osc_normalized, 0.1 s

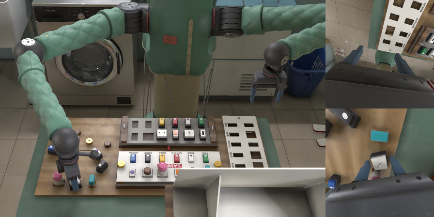R 923 -351 36, 0 0 -100, 92 39 0, 56. L 592 342 182, 0 0 -100, 7 -100 0, 90. Base. Camera 1801 -2 1232, -73 -3 -68, -6 100 2

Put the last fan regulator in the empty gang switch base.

[0.000, 0.001, 0.002, 0.000, 0.000, 0.000, 0.42, 0.000, 0.000, 0.000, 0.000, 0.000, 0.000, -0.64, 0.000, 0.000, 0.000]
